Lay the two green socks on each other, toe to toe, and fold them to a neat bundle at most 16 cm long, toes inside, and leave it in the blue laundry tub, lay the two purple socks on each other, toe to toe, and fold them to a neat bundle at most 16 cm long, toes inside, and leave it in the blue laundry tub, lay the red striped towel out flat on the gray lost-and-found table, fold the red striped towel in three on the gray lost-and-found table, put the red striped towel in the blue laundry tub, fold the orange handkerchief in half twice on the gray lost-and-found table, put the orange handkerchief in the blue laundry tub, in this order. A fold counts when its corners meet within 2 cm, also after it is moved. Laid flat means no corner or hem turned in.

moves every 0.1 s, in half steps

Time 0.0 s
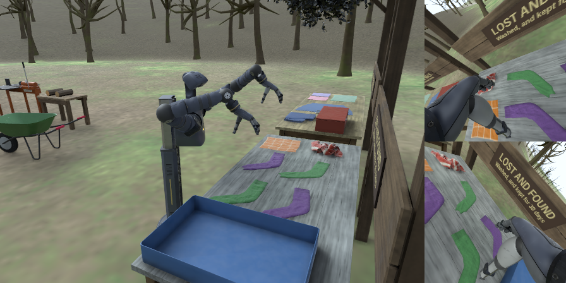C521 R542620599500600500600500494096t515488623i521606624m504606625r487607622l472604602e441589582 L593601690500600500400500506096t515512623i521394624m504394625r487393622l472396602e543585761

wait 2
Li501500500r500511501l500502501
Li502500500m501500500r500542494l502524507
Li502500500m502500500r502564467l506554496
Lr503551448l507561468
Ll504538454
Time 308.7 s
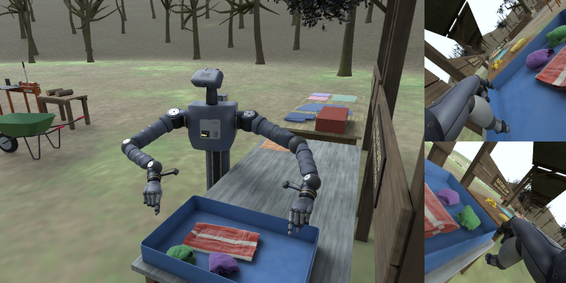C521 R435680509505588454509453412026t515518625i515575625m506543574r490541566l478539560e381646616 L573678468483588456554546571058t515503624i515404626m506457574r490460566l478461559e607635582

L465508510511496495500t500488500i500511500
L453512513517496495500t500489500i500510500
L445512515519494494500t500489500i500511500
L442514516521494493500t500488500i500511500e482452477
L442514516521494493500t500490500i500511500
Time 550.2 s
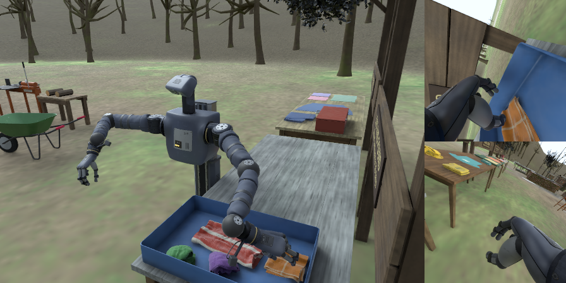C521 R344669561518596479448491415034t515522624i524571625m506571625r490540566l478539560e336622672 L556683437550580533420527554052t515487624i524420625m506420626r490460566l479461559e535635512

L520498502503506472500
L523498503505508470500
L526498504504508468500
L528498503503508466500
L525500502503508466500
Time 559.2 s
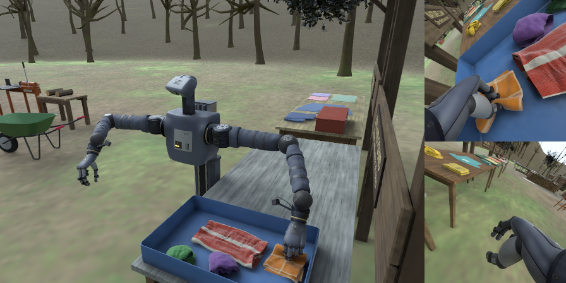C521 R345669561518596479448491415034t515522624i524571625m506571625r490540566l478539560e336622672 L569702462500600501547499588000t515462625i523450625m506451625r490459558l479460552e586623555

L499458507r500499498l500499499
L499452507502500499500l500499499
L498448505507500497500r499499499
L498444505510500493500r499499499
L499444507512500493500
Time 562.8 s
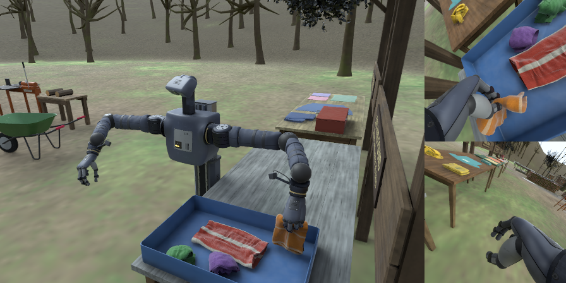C521 R345669561518596479448491415034t515522624i524571625m506571625r490540566l478539560e336622672 L570676471514595527545469584000t515461625i523450625m506451626r490457556l478458551e586620555

L487514475504500498500
L483520466503500497500
L482524462503500497500
L480524463506500498500
L476526464
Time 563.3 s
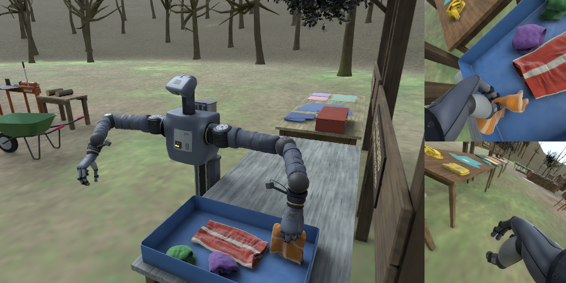C521 R345669561518596479448491415034t515522624i524571625m506571625r490540566l478539560e336622672 L566681463516594530544466583000t516461625i523450626m506451626r490457556l478458551e580622544

L474526465503500497500
L474528465
L477530466502500499500
L480530467e467504464
L480530467
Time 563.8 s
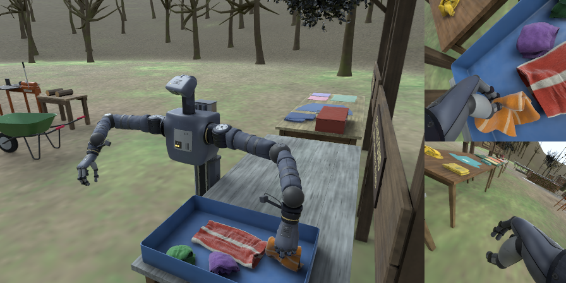C521 R345669561518596479448491415034t515522624i524571625m506571625r490540566l478539560e336622672 L559689452517593534544462582000t516461625i523450626m506451626r490457556l478458551e571625533

L479530466
L480532467
L481528467498500501500
L483526470496500502500
L488518477
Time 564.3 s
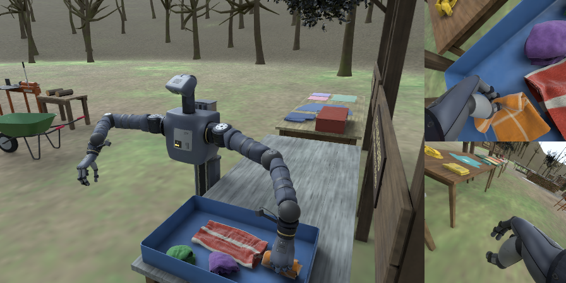C521 R344669561518596479448491415034t515522624i524571625m506571625r490540566l478539560e336621672 L554698443516593532544464582000t516461625i523450626m506451626r490457556l478458551e561630524

L494512485
L497506493
hold
hold
L500498500
L500498500498500501500
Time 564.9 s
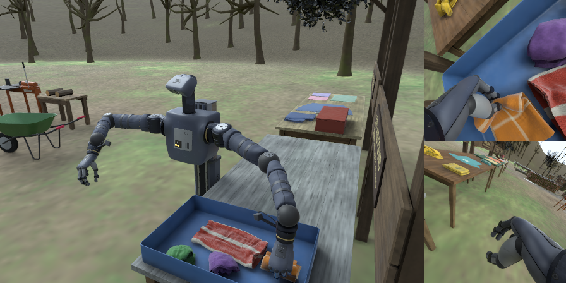C521 R345669561518596479448491415034t515522624i524571625m506571625r490540566l478539560e336621672 L553699441516593532544464582000t516461625i523450626m506451626r490457556l478458551e558631522

L499502498494500502500
L498504496491500504500
L497506493484500509500
L499510492481500510500
L499508494482500510500
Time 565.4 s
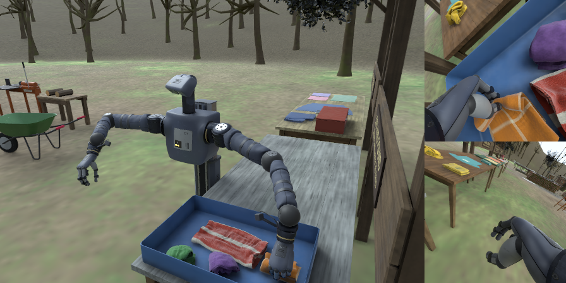C521 R344669561518596479448491415034t515522624i524571625m506571625r490540566l478539560e336621672 L552701439512597523545474585000t516461625i523450626m506451626r490457556l478458551e563631525

L498506494488500507500t505461478m497518488
L498504496491500504500t503474487i497509495m499508493r500501502l500501501
L498500496493500503500t500500497i500489500m500487499r501504504l500501503
L498498496493500505500t499520500i501478500m500474500r500502508l501503506
L498498496493500505500t498526501i500476500m499475501r500501507l501502507
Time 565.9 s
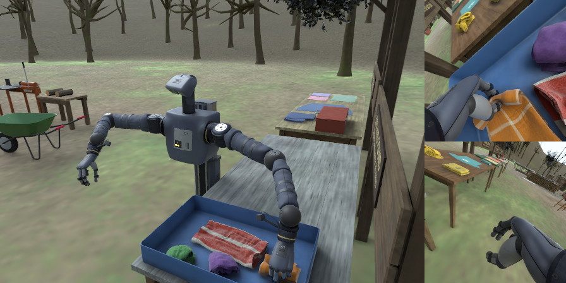C521 R344669561518596479448491415034t515522624i524571625m506571625r490540566l478539560e336621672 L551702438507599513547485587000t516459623i523444625m507445624r490460559l478459553e566631528

L498500496493500503500t499522502i500482500m499482501r500500505
L498500496493500503500t500509500i500492500m499494500
L497500497491500504500i500498500r500500501
L497498497492500506500r500500501
L498498496493500505500
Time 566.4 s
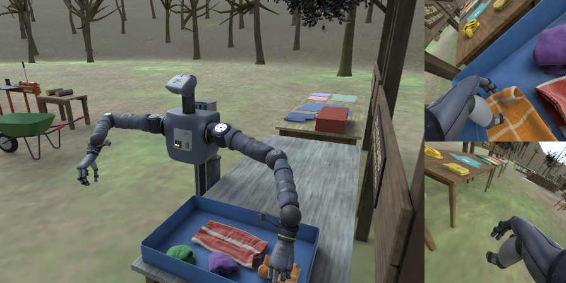C521 R345669561518596479448491415034t515522624i524571625m506571625r490540566l478539560e336621672 L551702436502600505547495588046t515484624i523423626m506423625r490460566l479461559e568631530

L498500494493500503500
L498500494493500503500t500499500
L498500496493500505500
L498500496493500505500
L498500496491500504500
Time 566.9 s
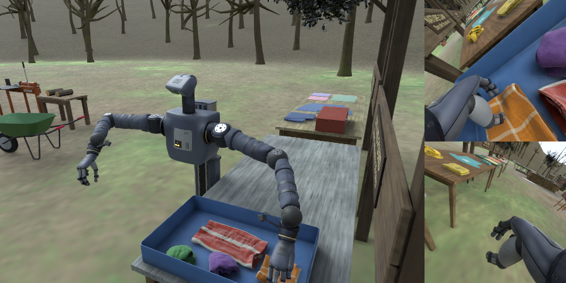C521 R344669561518596479448491415034t515522624i524571625m506571625r490540566l478539560e336621672 L550702435499600499547502588045t515483624i523423626m506423625r490460566l479461559e569631531

L498498496491500504500
L497498497493500503500
L497498497493500505500
L498500496493500505500
L498502494489500505500
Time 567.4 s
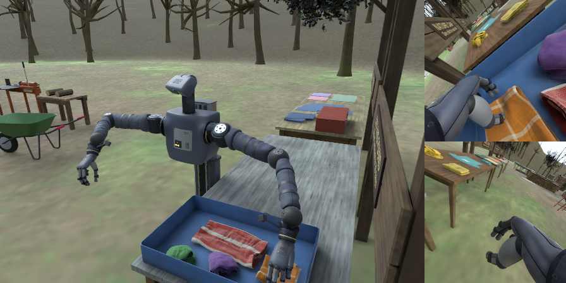C521 R344669561518596479448491415034t515522624i524571625m506571625r490540566l478539560e336621672 L549701433495599491547511588045t515483624i523423626m506423625r490460566l479461559e570632533

L494500492486500508500
L493500488486500508500
L491500484488500507500
L490500482489500505500
L490498482493500503500
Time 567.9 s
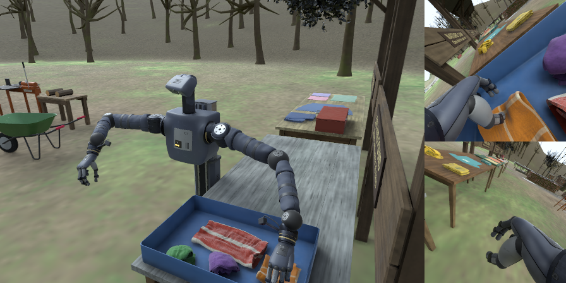C521 R345669561518596479448491415034t515522624i524571625m506571625r490540566l478539560e336621672 L547701429489597479546524586045t515483624i523423626m506423625r490460566l479461559e570634533

L491498484494500502500e491504489
L493498488494500502500
L497498493
hold
hold
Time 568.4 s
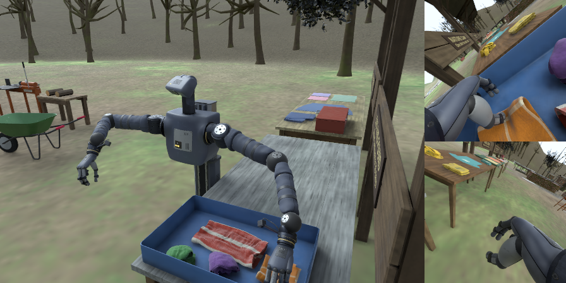C521 R345669561518596479448491415034t515522624i524571625m506571625r490540566l478539560e336622672 L545701426487596475545528585045t515483624i523423626m506423625r490460566l479461559e569635531

hold
L500490500502500499500
L501478502504500498500
L502466504507500497500
L505458507511500495500
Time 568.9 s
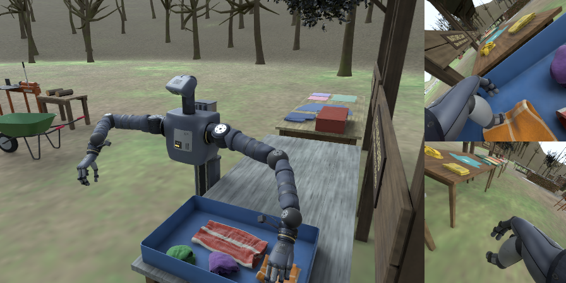C521 R345669561518596479448491415034t515522624i524571625m506571625r490540566l478539560e336622672 L546696427489597480546523586045t515483624i523423626m506423625r490460566l479461559e569632532

L513460521514500492500
L524470536518500490500
L531478548519500490500
L535480552521500489500
L536482554521500489500
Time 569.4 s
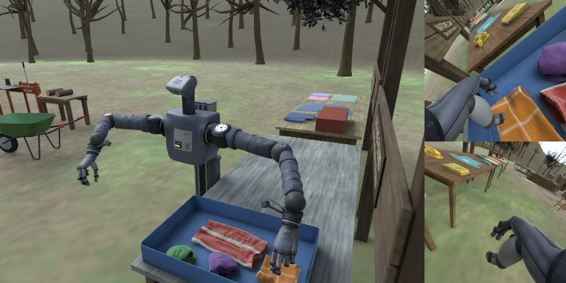C521 R345669561518596479448491415034t515522624i524571625m506571625r490540566l478539560e336622672 L554688439499600497547503588045t515483624i523423626m506423625r490460566l479461559e575626537

L534482555521500489500
L536484554521500489500
L535484551519500490500
L525488539517500493500
L515492526511500495500
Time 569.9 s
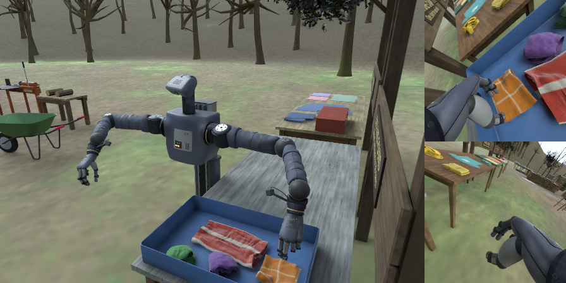C521 R345669561518596479448491415034t515522624i524571625m506571625r490540566l478539560e336622672 L562684453507599514546484587045t515483624i523423626m506423625r490460566l479461559e580623543

L507496512
hold
hold
hold
L497504497498494501500t500508500i500493500m500493500
L493508494496486502500
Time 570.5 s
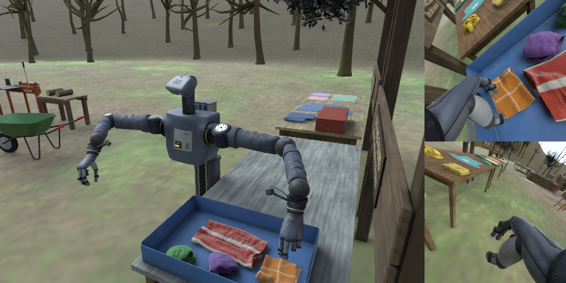C521 R345669561518596479448491415034t515522624i524571625m506571625r490540566l478539560e336622672 L563685453507599514543484589052t515487624i523419626m506419625r490460566l479461559e580622544

L488514492494476501500
L484518487491468499500
L482518488492466501500
L482518488492466501500
L484520487490466502500
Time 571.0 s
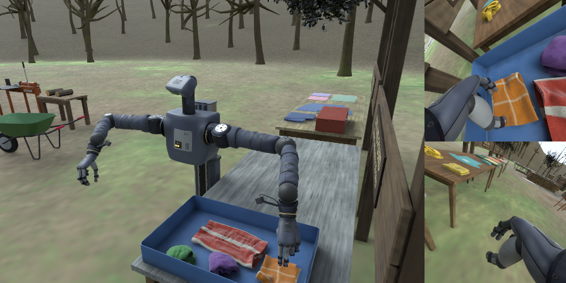C521 R345669561518596479448491415034t515522624i524571625m506571625r490540566l478539560e336622672 L558690449503600508515491599060t515491624i523416626m506416625r490460566l479461559e581622545

L482520488490468502500
L482518488489468500500
L481518486489466500500
L484518487492468501500
L486520488493472503500
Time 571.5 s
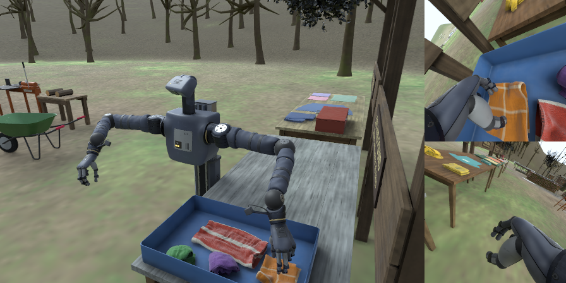C521 R344669561518596479448491415034t515522624i524571625m506571625r490540566l478539560e336622672 L553695446500600500485500599060t515491624i523416626m506416625r490460566l479461559e579624542

L491524493494482502500
L497528499
L500528500
L500528500
L500522500
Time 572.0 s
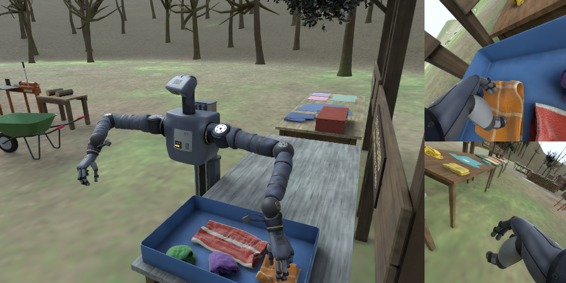C521 R345669561518596479448491415034t515522624i524571625m506571625r490540566l478539560e336622672 L552702445500600498480502598060t515491624i523416626m506416625r490460566l479461559e577626540

L500516500
L498508496
L496502491
L494498485
L493498483
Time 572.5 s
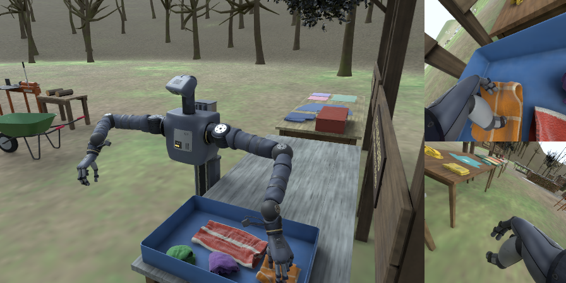C521 R345669561518596479448491415034t515522624i524571625m506571625r490540566l478539560e336622672 L551704443500600498480502598060t515491624i523416626m506416625r490460566l479461559e576627538

L496500484
L496500484
L494498485
L495498489e491498489
L498490494
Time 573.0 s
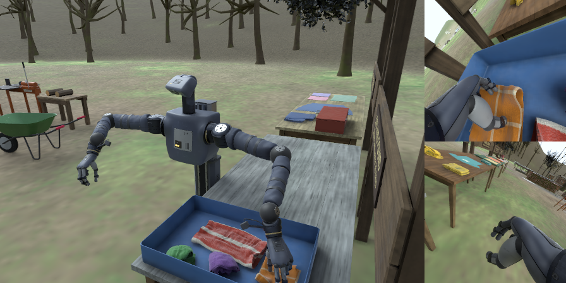C521 R345669561518596479448491415034t515522624i524571625m506571625r490540566l478539560e336622672 L550704439500600498480502598060t515491624i523416626m506416625r490460566l479461559e573629535

L501480497
L503468501
L503460503501502497500
L509462505505512496500
L517468508506522493500
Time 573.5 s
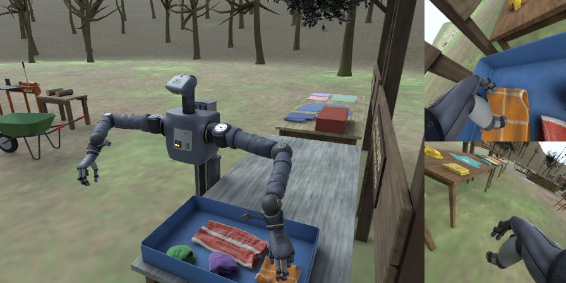C521 R344669561518596479448491415034t515522624i524571625m506571625r490540566l478539560e336621672 L552695440502600500486500599060t515491624i523416626m506416625r490460566l479461559e575626537

L526474511508530492500
L530476513509534492500
L530476515511534489500
L529476516511534489500
L528478514511536489500
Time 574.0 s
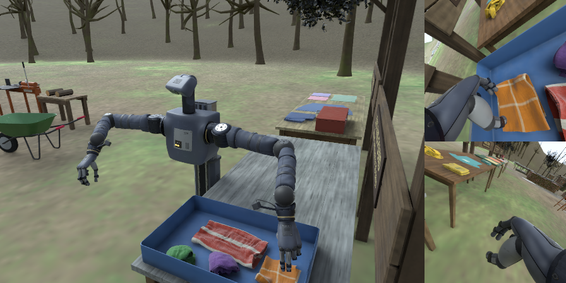C521 R345669561518596479448491415034t515522624i524571625m506571625r490540566l478539560e336621672 L560688444513599507517491598060t515491624i523416626m506416625r490460566l479461559e578624540

L530476513511536489500
L530476513509536490500
L530478513509534492500
L523482512509526492500
L515488509506520493500
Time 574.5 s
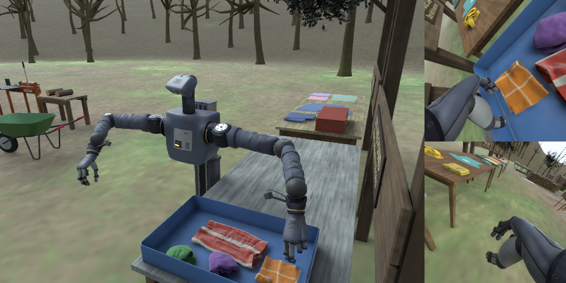C521 R345669561518596479448491415034t515522624i524571625m506571625r490540566l478539560e336621672 L568682447524597510544480588060t515491624i523416626m506416625r490460566l479461559e578623541

L509494505
hold
hold
hold
L493506509501500502500
L490512522500500504500
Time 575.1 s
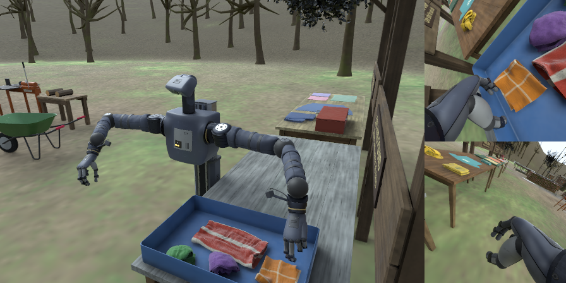C521 R345669561518596479448491415034t515522624i524571625m506571625r490540566l478539560e336621672 L568682449524597510546480586060t515491624i523416626m506416625r490460566l479461559e579622542

L484518535499498507500e521494530
L480522545500496511500
L479524548500496511500
L477526549500496511500
L477528549500498511500
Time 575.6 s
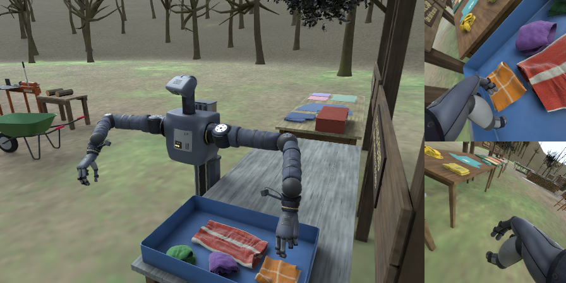C521 R345669561518596479448491415034t515522624i524571625m506571625r490540566l478539560e336622672 L562688460515598510545484588060t515491624i523416626m506416625r490460566l479461559e584619551

L478526546498498512500e519498535
L478524546498496512500
L478524546500496511500
L483526538501498508500
L488526523501498506500
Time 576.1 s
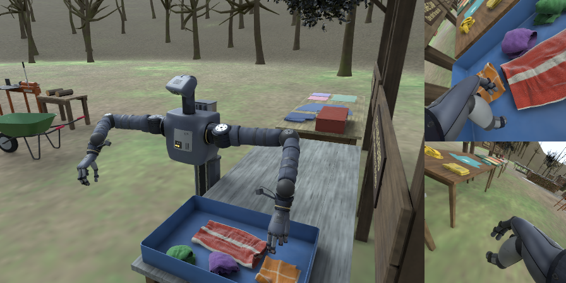C521 R345669561518596479448491415034t515522624i524571625m506571625r490540566l478539560e336622672 L556696472506599509544489589060t515491624i523416626m506416625r490460566l479461559e588617559

L496524510
L499524503
L499524498
L499522498
L500518500
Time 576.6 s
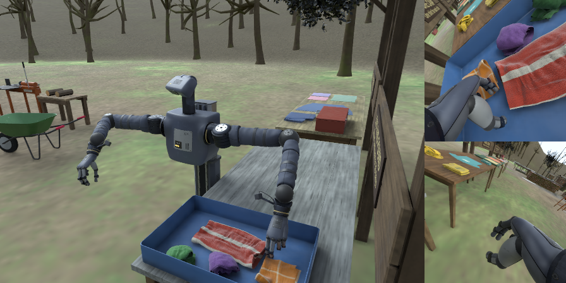C521 R345669561518596479448491415034t515522624i524571625m506571625r490540566l478539560e336622672 L555702473504599510543489589060t515491624i523416626m506416625r490460566l479461559e588618558

L500512500
L500506500
hold
hold
L498502496
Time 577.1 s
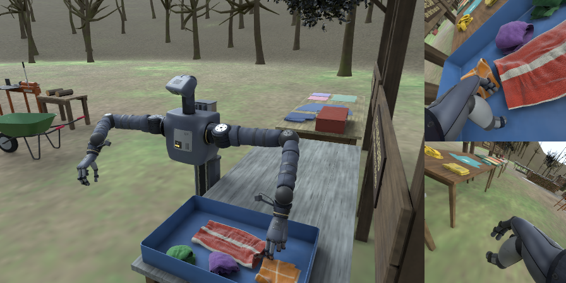C521 R344669561518596479448491415034t515522624i524571625m506571625r490540566l478539560e336622672 L555704473504599509543490589060t515491624i523416626m506416625r490460566l479461559e587618557

L498502494i501499500
L497502493
L496502491
L495502489
L498502490
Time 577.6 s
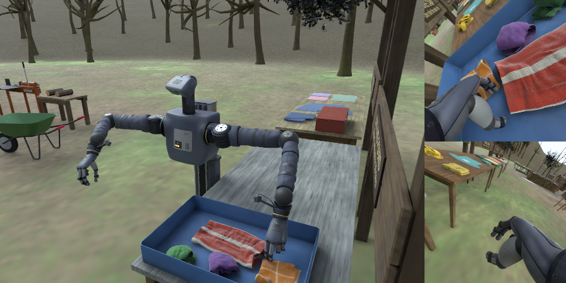C521 R344669561518596479448491415034t515522624i524571625m506571625r490540566l478539560e336622672 L554704472504599509543490589060t515491624i524417625m506416625r490460566l479461559e587619556

L498502490
L497502493i500498500
L498502494
hold
Li499498500
hold
L500500500
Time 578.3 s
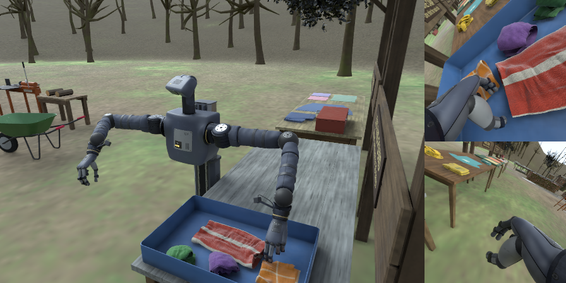C521 R344669561518596479448491415034t515522624i524571625m506571625r490540566l478539560e336622672 L554704470504599509544490589060t515491624i524416625m506416625r490460566l479461559e586619554

L500492500501502493500
L500482500503504488500
L497472499507506480500
L497462497506508473500i500501500
L503460488505506476500
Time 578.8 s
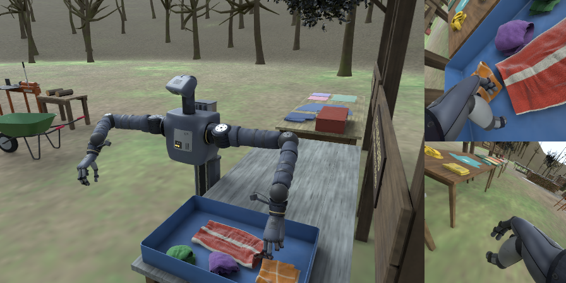C521 R345669561518596479448491415034t515522624i524571625m506571625r490540566l478539560e336622672 L554698470519597512545480587061t515491624i523415625m506416625r490460566l479461559e586619553

L511466476504504483500
L521472463
L530476453499502498500
L532476447498502501500
L532476447496500502500
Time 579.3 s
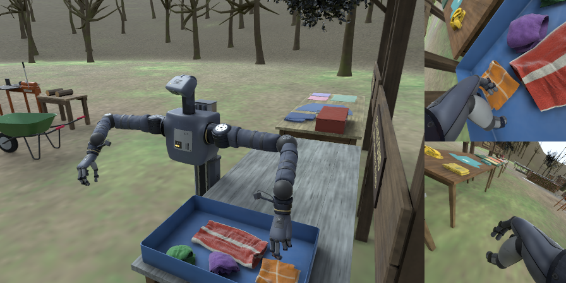C521 R345669561518596479448491415034t515522624i524571625m506571625r490540566l478539560e336622672 L560690459526596513546476586060t515491624i523415625m506416625r490460566l479461559e582621547

L531476445
L532476447498500501500
L529476446496500502500
L530478448
L526482459
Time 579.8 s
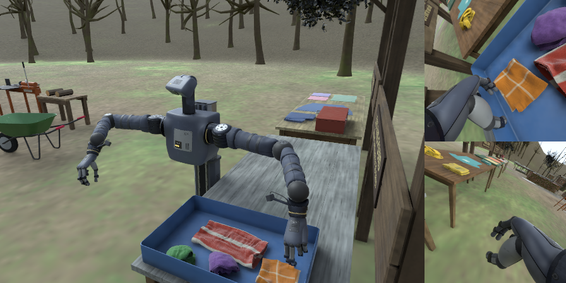C521 R345669561518596479448491415034t515522624i524571625m506571625r490540566l478539560e336622672 L569683444525596511546479586060t515491624i523415625m506416625r490460566l479461559e575625537

L518488471497500499500
L509492485
hold
L501500502500500500500
L500500500
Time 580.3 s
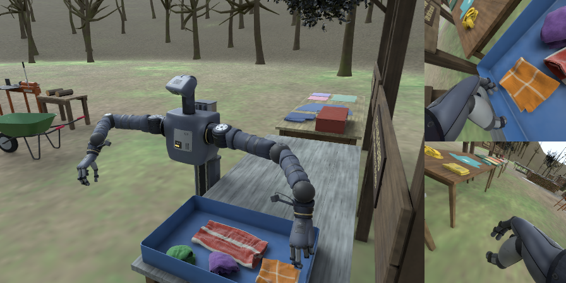C521 R345669561518596479448491415034t515522624i524571625m506571625r490540566l478539560e336622672 L571682440525596510546479586060t515491624i523415625m506416625r490460566l479461559e572625534

hold
L500502500t500495500i501504500m500504500
L499510503491502499500i501505500m500505500
L497520508482506499500t500495500i500505500m500505500
L495532513476508499500t500496500i500505500m500505500
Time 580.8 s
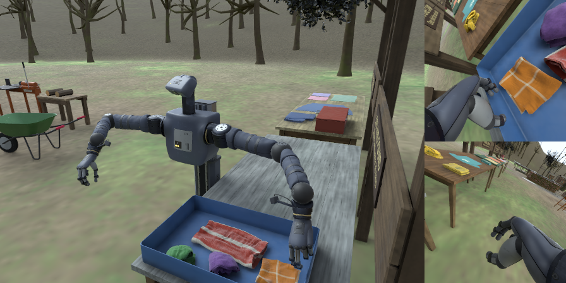C521 R344669561518596479448491415034t515522624i524571625m506571625r490540566l478539560e336622672 L571684441526597503547485587051t515487624i524420625m506420625r490460566l479461559e575625537

L493542514470508500500t500501500i500501500m501500500
L493548514468508501500t500491499i500505499m500504499r500500499
L493546514470508502500t500498500i500502500m500501500r499500500
L495538509481506502500t500492499i499504499m500505499r500500499
L500530504491502499500t500501500i500499500m500500501r500500501
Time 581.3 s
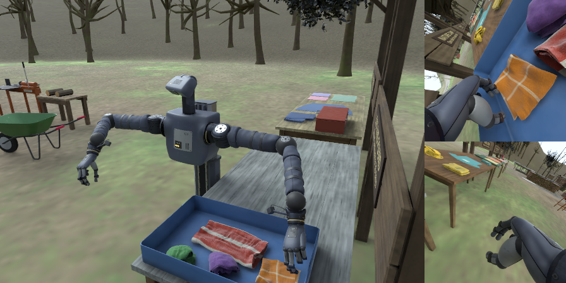C521 R345669561518596479448491415034t515522624i524571625m506571625r490540566l478539560e336622672 L570696443525594477554506584041t515481624i524425625m506425625r490460566l479461559e582622546

L500528500496500500500i500499500
L501526497t500503501
L502524499m500499500
L502524499
L502520499
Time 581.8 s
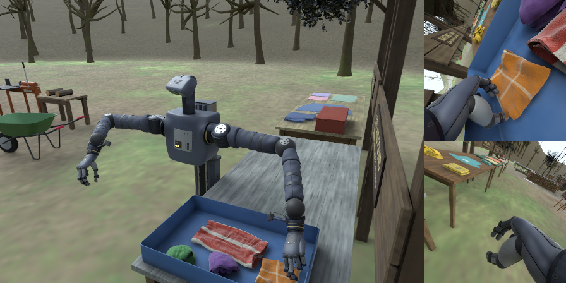C521 R345669561518596479448491415034t515522624i524571625m506571625r490540566l478539560e336622672 L570703443525594475554508584044t515483625i524424625m506424626r490460566l479461559e581624545

L500514500
L500508500
hold
hold
hold
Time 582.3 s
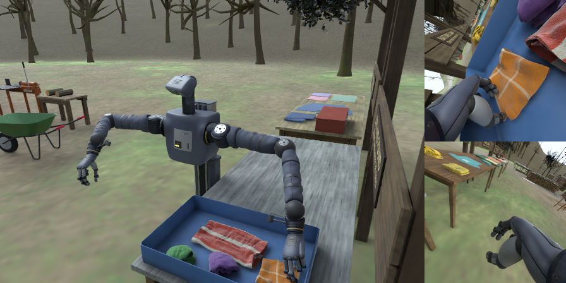C521 R344669561518596479448491415034t515522624i524571625m506571625r490540566l478539560e336622672 L570704443525594475554508584043t514482624i524424625m506424626r490460566l479461559e580624544

L501504497500498500500t501503500i500497501m500498500
L499504494502496499500t501505500i500495501m500496500
L498504494502494499500t501506500i500495500m500496500
L498504494500494500500t501506500i500495500m500497500
L498504494500494500500t501507500i500494500m500497500
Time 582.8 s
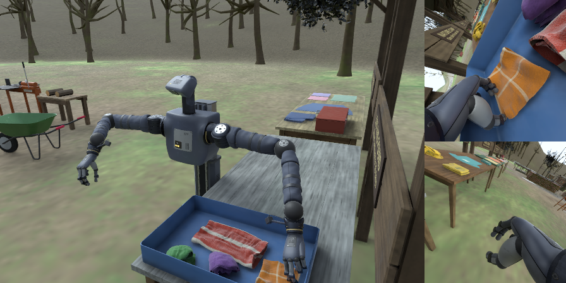C521 R344669561518596479448491415034t515522624i524571625m506571625r490540566l478539560e336622672 L570704442526594477550507586052t515487624i523419626m506420626r490460566l479461559e580625543

L498504494502494499500t501507500i500494500m500497500
L499504494502496499500t502509500i501493500m500496500
L499502494502496499500i501495500
Li501496500
Li500498499
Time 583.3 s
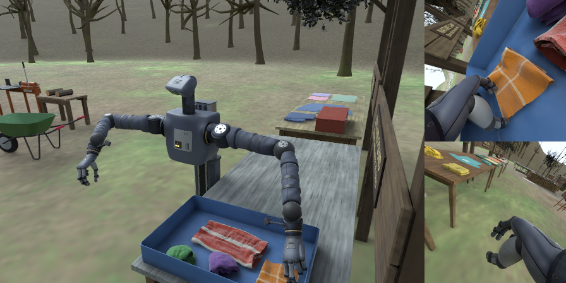C521 R344669561518596479448491415034t515522624i524571625m506571625r490540566l478539560e336622672 L569704440528594479547506588066t515494624i524411626m506415626r490460566l479461559e579625542

Lt500496500i500499500m500502500r500500499
Lt500488500i499504500m500506499r500500497l500499498
Lt501481499i499508500m500509498l501500497
Lt501483499i499509500r500500497l501499497
Lt501491499i500507500m500506500r500500497l501499498
Li500506500m500504501r500500497l500500498
